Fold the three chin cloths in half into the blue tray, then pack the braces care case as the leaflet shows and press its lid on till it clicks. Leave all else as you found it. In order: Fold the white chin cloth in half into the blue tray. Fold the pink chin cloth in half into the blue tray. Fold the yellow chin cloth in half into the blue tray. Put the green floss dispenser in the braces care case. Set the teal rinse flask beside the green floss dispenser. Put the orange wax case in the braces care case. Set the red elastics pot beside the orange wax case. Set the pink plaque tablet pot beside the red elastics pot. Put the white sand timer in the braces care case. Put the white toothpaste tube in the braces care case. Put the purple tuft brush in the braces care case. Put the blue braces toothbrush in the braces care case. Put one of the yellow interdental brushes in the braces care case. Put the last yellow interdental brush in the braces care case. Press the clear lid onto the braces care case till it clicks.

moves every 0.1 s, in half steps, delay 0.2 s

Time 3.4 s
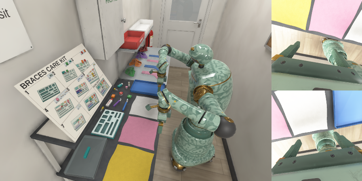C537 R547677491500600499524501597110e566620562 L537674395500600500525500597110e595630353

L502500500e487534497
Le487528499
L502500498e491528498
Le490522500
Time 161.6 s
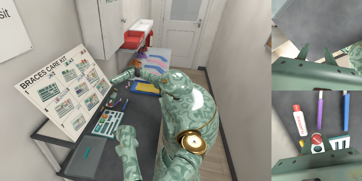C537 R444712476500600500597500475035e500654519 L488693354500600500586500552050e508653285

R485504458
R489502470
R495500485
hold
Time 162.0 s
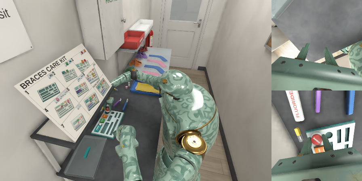C537 R439713465500600500597500475035e494655512 L488693354500600500586500552050e508653285

hold
hold
R502502502
R500506502
R500506502500500498500
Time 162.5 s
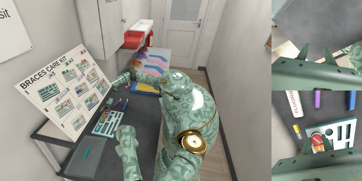C537 R439713464500600500597500475035e494655512 L488693354500600500586499552050e508653285

R500506502
hold
R502504500
R502504500
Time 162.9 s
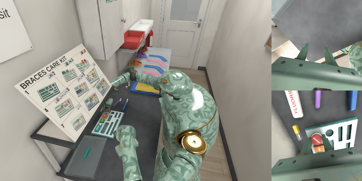C537 R439715464501600500597499475035e494656511 L488693354500600500586499552050e508653285

R500506500
R500506500
R502506500
R502504500
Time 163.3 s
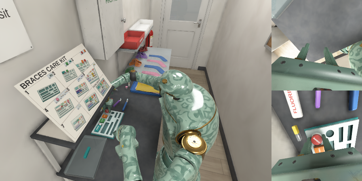C537 R439716464501600500597499475035e494657511 L488693354500600500586499552050e508653285

R502498500
hold
hold
hold
hold
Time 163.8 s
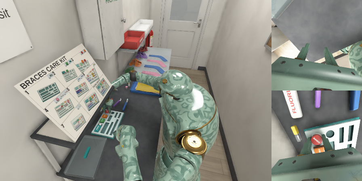C537 R439717464500600500597500475035e494657511 L488693354500600500586499552050e508653285

hold
R500498500500500500507
hold
hold
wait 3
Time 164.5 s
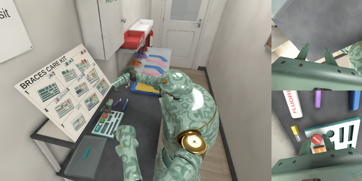C537 R439717464500600500597500475042e494657511 L488693354500600500586499552050e508653285

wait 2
R502488502
R502478502
R502474500
R502476500
R502484500
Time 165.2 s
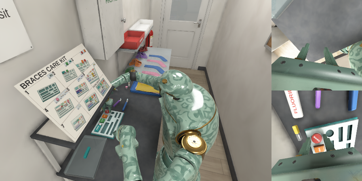C537 R439714464500600500597500475042e494655512 L488693354500600500586499552050e508653285

hold
hold
hold
R505496513
R511494530
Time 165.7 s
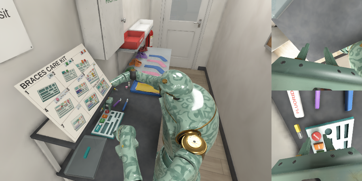C537 R439711464500600500597500475042e494654512 L488693354500600500586499552050e508653285

R519494547500500502500
R523494558500498502500
R527492568
R529492576
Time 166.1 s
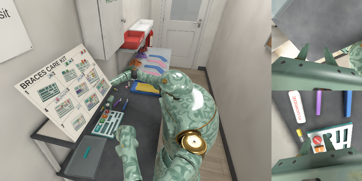C537 R442710472499600500597501475042e500653518 L488693354500600500586499552050e508653285

R531494577
R532494579
R532494579
R531496577
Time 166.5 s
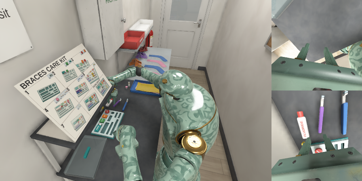C537 R448709488499600500597501476042e512652528 L488693354500600500586499552050e508653285

R531496577
R532496579
R532496579
R531498577
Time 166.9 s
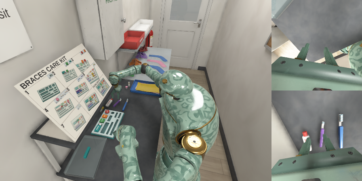C537 R456708508499600500597501476042e524650534 L488693354500600500586499552050e508653285

R533498577
R533498577
R533498577
R533498577
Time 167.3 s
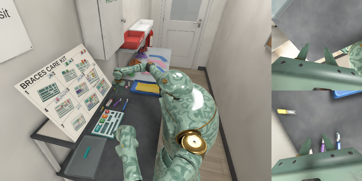C537 R462708522499600500597501476042e534649537 L488693354500600500586499552050e508653285

R530498571
R528498561
R521498549
R516498535
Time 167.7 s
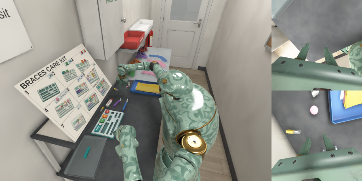C537 R469708538500600500597500476042e542649539 L488693354500600500586499552050e508653285

R508498519
hold
hold
hold
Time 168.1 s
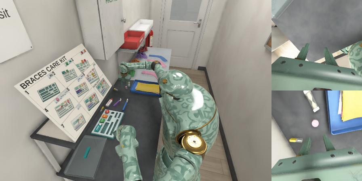C537 R471707545500600500597500476042e544648539 L488693354500600500586499552050e508653285

hold
R502500500
R503500503
R504500509
R505502511
R506502511
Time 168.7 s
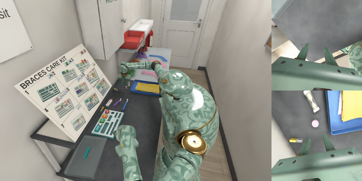C537 R472708545500600500597500476042e544648539 L488693354500600500586499552050e508653285

R506502509
R504502509
R504502509
R504502509500498500500
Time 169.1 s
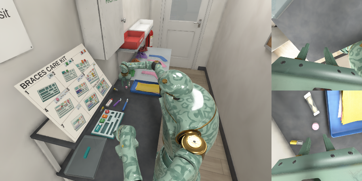C537 R473708548500600500597500476042e545648539 L488693354500600500586500552050e508653285

R505502511
R505502511500500500500
R504504509
R504504507
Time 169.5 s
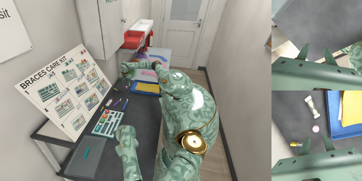C537 R473709550500600500597500477042e545648539 L488693354500600500586499552050e508653285

R504504507
R504506509
R504506509
R504506509
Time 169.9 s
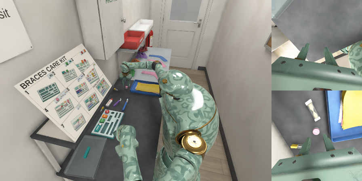C537 R474710552500600500597500476042e545648539 L488693354500600500586499552050e508653285

R506506507
R505508505
R503510503
R501510504
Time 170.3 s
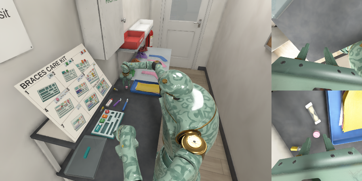C537 R475712554500600500597500476042e546648540 L488693354500600500586499552050e508653285

R501508504
R502508502
R502510500
R500510500
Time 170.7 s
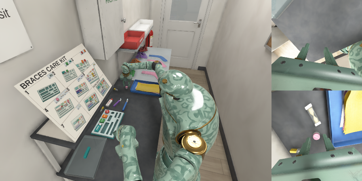C537 R475714554500600500597500476042e545649539 L488693354500600500586499552050e508653285

R500510500
R502510500
R502510500
R502510500
